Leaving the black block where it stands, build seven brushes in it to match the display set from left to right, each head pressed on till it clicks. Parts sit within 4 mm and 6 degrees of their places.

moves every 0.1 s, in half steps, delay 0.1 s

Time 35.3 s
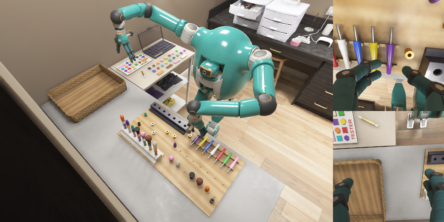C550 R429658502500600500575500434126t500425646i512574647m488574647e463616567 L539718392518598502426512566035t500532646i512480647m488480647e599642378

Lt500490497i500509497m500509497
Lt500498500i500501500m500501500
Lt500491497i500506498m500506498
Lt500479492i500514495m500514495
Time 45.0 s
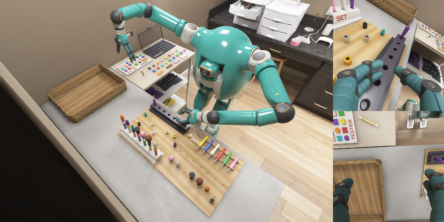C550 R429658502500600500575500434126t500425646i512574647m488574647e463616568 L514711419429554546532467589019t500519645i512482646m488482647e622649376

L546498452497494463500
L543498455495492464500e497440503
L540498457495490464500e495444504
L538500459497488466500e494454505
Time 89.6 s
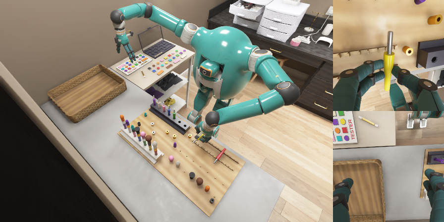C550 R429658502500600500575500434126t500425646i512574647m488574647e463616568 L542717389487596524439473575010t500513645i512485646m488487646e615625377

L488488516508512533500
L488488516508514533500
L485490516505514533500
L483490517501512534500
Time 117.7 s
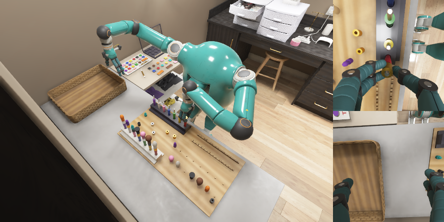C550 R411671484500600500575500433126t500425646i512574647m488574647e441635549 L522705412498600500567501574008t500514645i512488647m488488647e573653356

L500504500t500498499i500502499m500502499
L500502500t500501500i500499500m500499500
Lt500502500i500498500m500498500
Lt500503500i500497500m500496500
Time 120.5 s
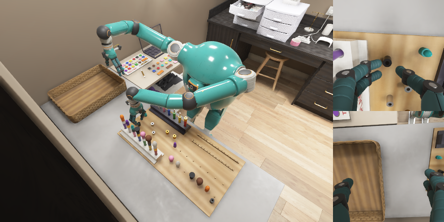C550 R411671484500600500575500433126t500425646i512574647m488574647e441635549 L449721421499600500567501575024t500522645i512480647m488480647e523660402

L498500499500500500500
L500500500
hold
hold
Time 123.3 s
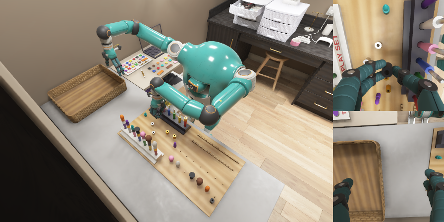C550 R411671484501600500575500433126t500425646i512574647m488574647e441635549 L482705420497600498573503569008t500513645i512488647m488488646e542653374

L587454499500506497500
L585458498498506499500
L585464498500508500500
L579474498501506498500
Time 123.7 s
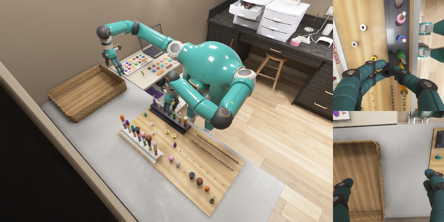C550 R411671484500600500575500433126t500425646i512574647m488574647e441635549 L503695419497600498576504564008t500513645i512488647m488488646e553648366

L555496499501504498500
L528516500
L511516499
L503506500
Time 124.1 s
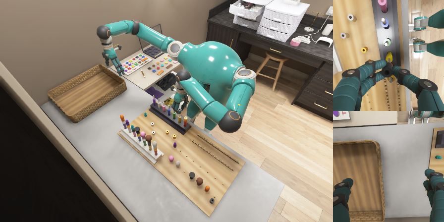C550 R411671484500600500575500433126t500425646i512574647m488574647e441635549 L514695419497600498578504562008t500513645i512488647m488488646e561648361

hold
hold
L499504502501500498500
L500508500503500497500
L502510501
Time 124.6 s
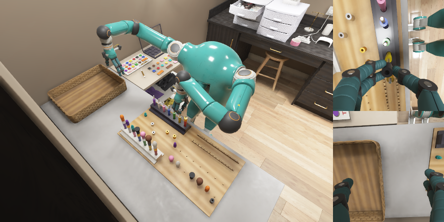C550 R411671484500600500575500433126t500425646i512574647m488574647e441635549 L514696419498600499578503562008t500513645i512488647m488488646e561648361

L502510501
L500512500
L500514500
hold
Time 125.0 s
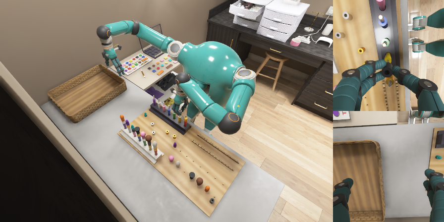C550 R411671484500600500575500433126t500425646i512574647m488574647e441635549 L514698419498600499578502562008t500513645i512488647m488488646e561650361

L500502500
hold
hold
L500512500502500501500
L501522498
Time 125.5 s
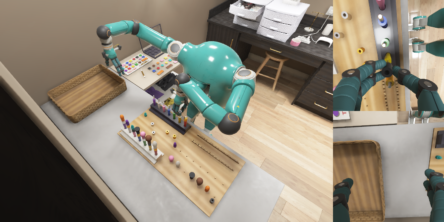C550 R411671484500600500575500433126t500425646i512574647m488574647e441635549 L514699419498600499578502562008t500513645i512488647m488488646e561651361

L501526498e505510497
L500524500
L500516500
L500510500t500494498i500506498m500505498
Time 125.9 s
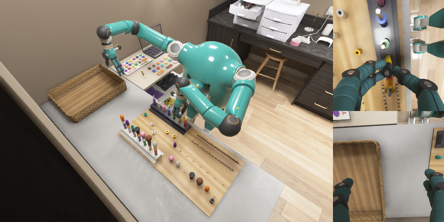C550 R411670484500600500575500433126t500425646i512574647m488574647e441635549 L514704419498600500578502562008t500513645i512488647m488488646e562653360

Lt500498499i500502499m500502499
L500502500t500501500i500499500m500499500
Lt500502500i500498500m500498500
Lt500503500i500497500m500496500
Lt500504500i500496500m500495500
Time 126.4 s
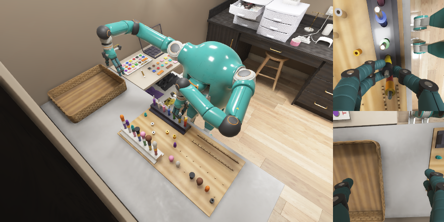C550 R411671484500600500575500433126t500425646i512574647m488574647e441635549 L514705419498600500578502562012t500515645i512486647m488487646e562654360

Lt500505500i500494500m500494500
Lm500495500
L499494502
L499468502
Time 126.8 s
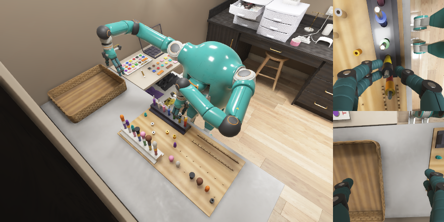C550 R411671484500600500575500433126t500425646i512574647m488574647e441635549 L514705419498600500578502562022t500520645i512481647m488481646e562654360

L493444499
L469440500500496500500
L443454502500494500500
L425488503498492499500
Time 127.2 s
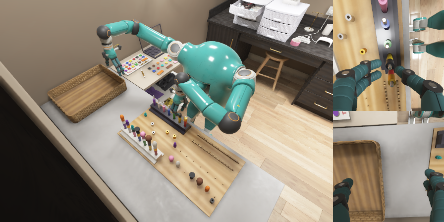C550 R411670484500600500575500433126t500425646i512574647m488574647e441635549 L511695419498600500577502563024t500521645i512480647m488480646e560649362

L415522502498492499500
L413542501500492500500
L416548501500492500500
L419554500500492500500
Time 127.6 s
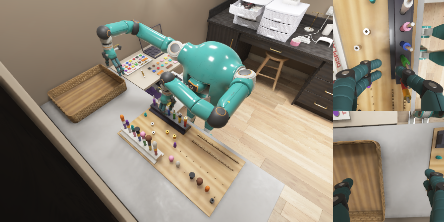C550 R411671484500600500575500433126t500425646i512574647m488574647e441635549 L493698420499600500573501568024t500521645i512479647m488480646e548650369

L423558501499492502500
L429562501499492502500
L438566500499492502500
L460564501499494502500
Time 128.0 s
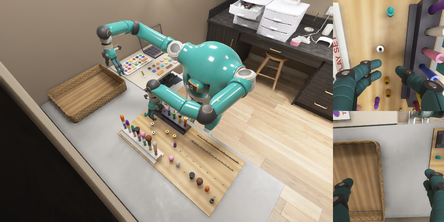C550 R411671484500600500575500433126t500425646i512574647m488574647e441635549 L476710420500600500569500572024t500521645i512479647m488480646e538656378

L482554500i500501500
L494532501502498501500
hold
L500500500
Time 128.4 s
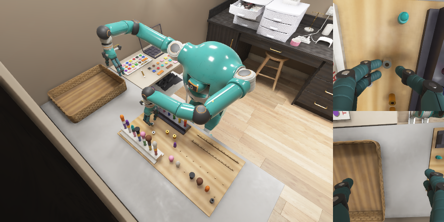C550 R411671484500600500575500433126t500425646i512574647m488574647e441635549 L471721420500600500567500574024t500521645i512480647m488480646e535662382

hold
L500504500
L500518497
L500532497
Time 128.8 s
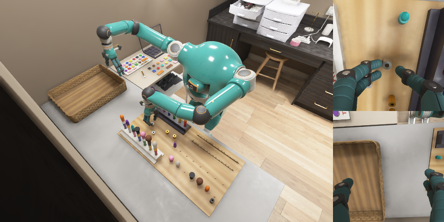C550 R411671484500600500575500433126t500425646i512574647m488574647e441635549 L471722420500600500567500575024t500521645i512480647m488480646e535662382

L500532500
L502524501t500495500i500506500m500505500
L500514500499500502500
L500506500t500495500i500506500
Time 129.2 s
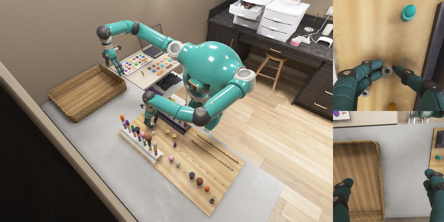C550 R411671484500600500575500433126t500425646i512574647m488574647e441635549 L471728420500600500567500575019t500519646i512483647m488482646e535666382

Lt500495500i500506500m500505500
Lt500495500i500506500m500505500
Lt500499500i500506499m500502500
Lt500497498i500502498
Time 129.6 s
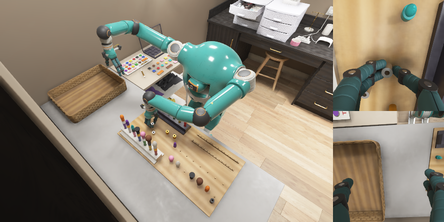C550 R411671484500600500575500433126t500425646i512574647m488574647e441635549 L471728420499600499567501575010t500515646i512488648m488486647e535666382

L500498500t500494497i500504498m500504498
L500488500t500491497i500504498m500505498
L502472501500502500500t500494498m500504498
L512452502500506500500
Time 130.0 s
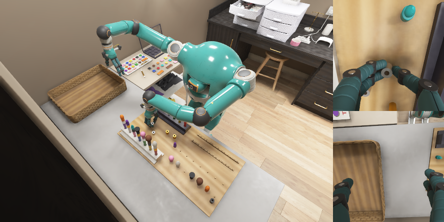C550 R411671484500600500575500433126t500425646i512574647m488574647e441635549 L471727420499600500567501575009t500513645i512489647m488486647e535665382

L525438505500512500500m500505498
L543432507500518500500i500505498
L559432510499524502500t500494498
L565434512500526503500
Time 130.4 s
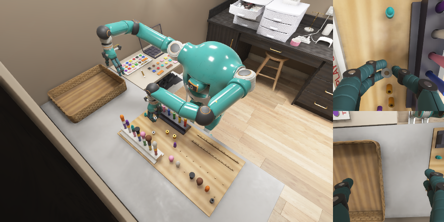C550 R411671484500600500575500433126t500425646i512574647m488574647e441635549 L478713421498600499574502567009t500514645i512489647m488486646e538658378

L568436512500526500500t500493497i500506498m500506498
L569438513500526500500t500492497m500507498
L571442515500526500500
L569450513500524500500
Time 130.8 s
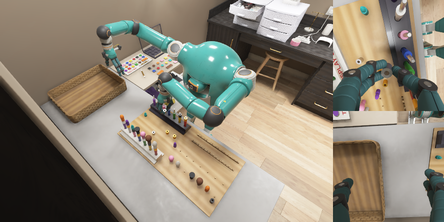C550 R411671484500600500575500433126t500425646i512574647m488574647e441635549 L493699424496600499586504550009t500513645i512489647m488486646e546651371

L564462511500520500500
L545490509500514497500
L525512505500508497500
L509514502
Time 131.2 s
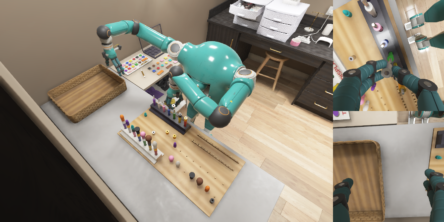C550 R411670484500600500575500433126t500425646i512574647m488574647e441635549 L505693426495600499592505539009t500513645i512489647m488486646e551647367

hold
hold
hold
L500504503497500500500
L500508503494500498500
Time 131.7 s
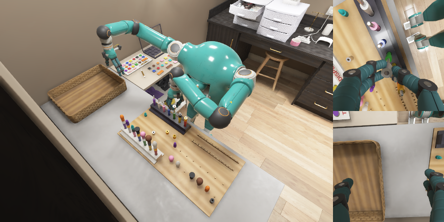C550 R411671484500600500575500433126t500425646i512574647m488574647e441635549 L506695426496600499593504538009t500513645i512489647m488486646e551648367

L500508503
L499510502
L500514500
L500516500
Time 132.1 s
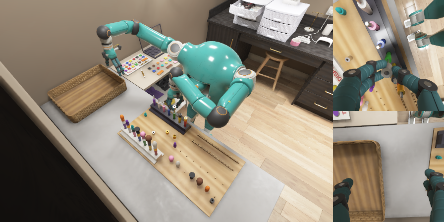C550 R411671484500600500575500433126t500425646i512574647m488574647e441635549 L506697427497600497593504538009t500513645i512489647m488486646e550648368

L500518500499500502500
L502522501
L502524501
L502524501499500502500
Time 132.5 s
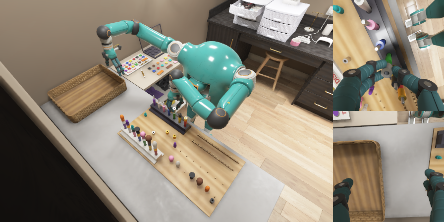C550 R411671484500600500575500433126t500425646i512574647m488574647e441635549 L506701427497600496593505538009t500513645i512489647m488486646e550651368

L500518500
L500510500t500494498i500505498m500505498
Lt500498499i500502499m500502499
L500502500t500501500i500499500m500499500
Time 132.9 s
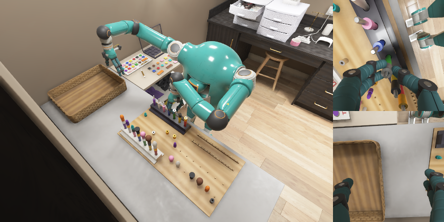C550 R411671484500600500575500433126t500425646i512574647m488574647e441635549 L506705427496600496592505538009t500513645i512489647m488486646e550653367

Lt500502500i500498500m500498500
Lt500503500i500497500m500497500
Lt500504500i500495500m500496500
Lt500506500i500492500m500494500
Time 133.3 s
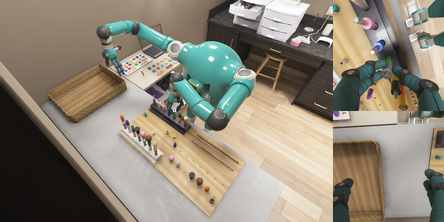C550 R411671484500600500575500433126t500425646i512574647m488574647e441635549 L506705427496600496593505538013t500516645i512487647m488484647e550653367

Lt500504500i500494500m500497500
hold
L500494500t500501500
L500466497
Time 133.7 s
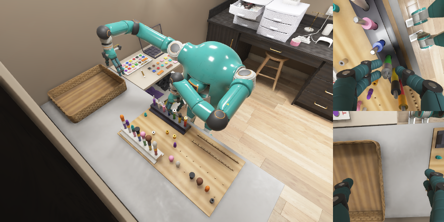C550 R411671484500600500575500433126t500425646i512574647m488574647e441635549 L506705427496600496593505538024t500521645i512480647m488480647e550653367

L495440488500496500500
L479450459503484500500
L462480430504472498500e527486483
L458520419504466498500
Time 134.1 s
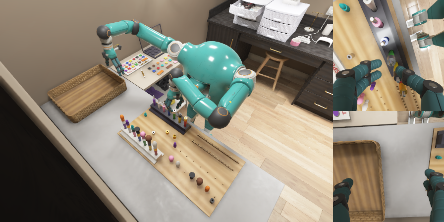C550 R411670484500600500575500433126t500425646i512574647m488574647e441635549 L504696423496600496590505542025t500522646i512480647m488480647e552648366

L462554424504466498500
L472582443501468498500
L481594463501470498500
L490588484503474500500
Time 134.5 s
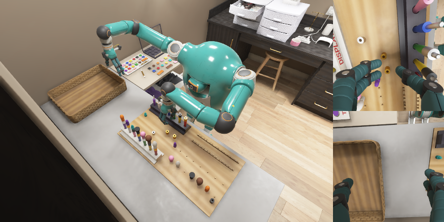C550 R411671484500600500575500433126t500425646i512574647m488574647e441635549 L496706407499600499577502564025t500522646i512480647m488480647e556654363

L498572496502482501500
L502540501499492502500
L502512501
L500502500500500500500
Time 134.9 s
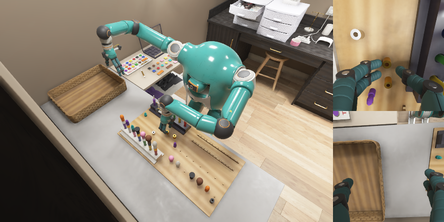C550 R411671484500600500575500433126t500425646i512574647m488574647e441635549 L495721405499600500567501574025t500522646i512480647m488480647e557663363

hold
L500502500
L500516500
L501532498501498498500
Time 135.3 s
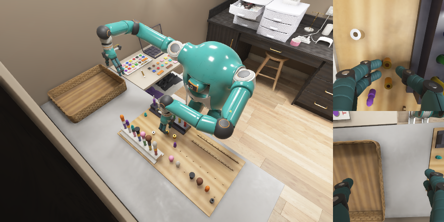C550 R411671484500600500575500433126t500425646i512574647m488574647e441635549 L494722405499600500567501574025t500522646i512480647m488480647e557663363

L501534498
L498526499t500496500i500505500m500504500
L500516500t500495500m500505500
L500506500t500495500i500505500m500505500
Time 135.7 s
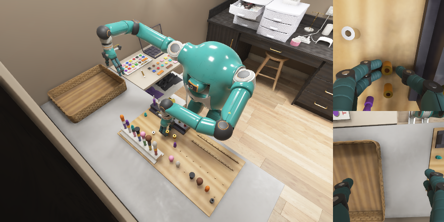C550 R411671484500600500575500433126t500425646i512574647m488574647e441635549 L495728404500600500566500575023t500521645i512481647m488480647e557667364

Lt500495500i500506500m500505500
Lt500495500i500506500m500505500
Lt500497500i500506500m500505500
Lt500498499i500502499m500502499
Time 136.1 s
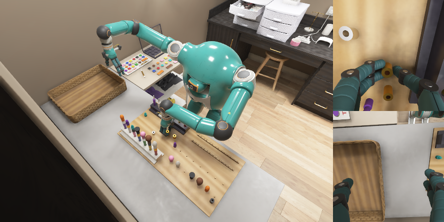C550 R411671484500600500575500433126t500425646i512574647m488574647e441635549 L495729404500600500566500575012t500515646i512487647m488486647e557667364

L500498500t500494497i500503498m500503498
L500488500t500491496i500505497m500505497
L500472500i500506497
L500452500t500492497m500507498
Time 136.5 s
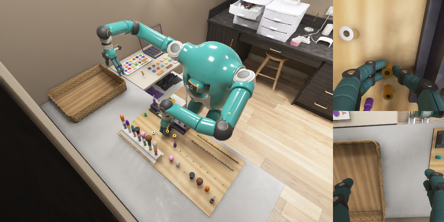C550 R411671484500600500575500433126t500425646i512574647m488574647e441635549 L494728404500600500566500575009t500514645i512488647m488487646e557666363

L501436506499500502500
L502424520499498502500
L502422535
L503426549499498502500
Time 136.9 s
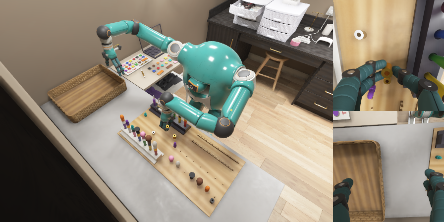C550 R411671484500600500575500433126t500425646i512574647m488574647e441635549 L495714406499600500566501575009t500514645i512488646m488487646e556659363

L504432561497498500500
L506440568497498500500
L507446573
L507454573499498502500
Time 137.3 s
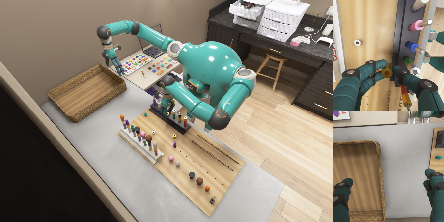C550 R411671484500600500575500433126t500425646i512574647m488574647e441635549 L496699419498600498565503576009t500514645i512488646m488487647e550650368

L505466566
L504492545500498500500
L502516523
L501518508
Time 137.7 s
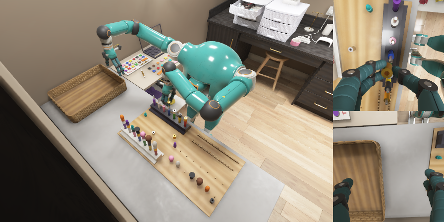C550 R411671484500600500575500433126t500425646i512574647m488574647e441635549 L497692433497600497564504577009t500514645i512488646m488487647e542645375

hold
hold
L500506500500500497500
L499510502499500494500
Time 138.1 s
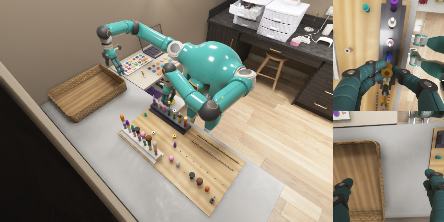C550 R411671484500600500575500433126t500425646i512574647m488574647e441635549 L497695434498600497564504577009t500514645i512488646m488487647e542647375

L499512502499500494500
L498510499
L498512499
L500516500
